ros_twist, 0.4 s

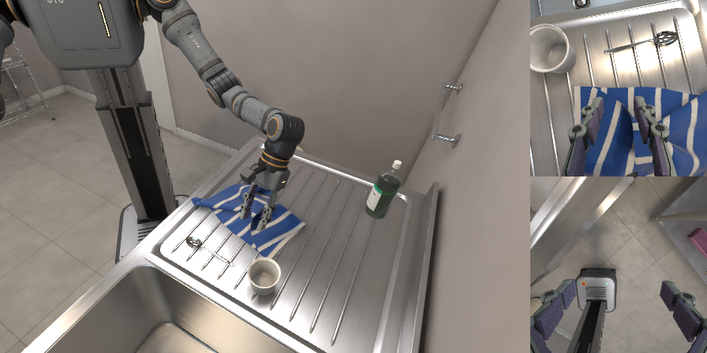R 642 -216 166, 0 0 -100, 0 -100 0, 106. L 627 350 64, 24 -35 -91, -82 -57 0, 42. Camera 1059 226 601, -71 24 -67, 28 96 5

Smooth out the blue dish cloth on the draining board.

right_twist: {linear: {x: 0.000, y: 0.000, z: 0.000}, angular: {x: 0.00, y: 0.00, z: 0.00}}
right_gripper: {position: 0.106}
left_twist: {linear: {x: 0.010, y: -0.013, z: -0.029}, angular: {x: 0.02, y: -0.03, z: -0.03}}
left_gripper: {position: 0.045}
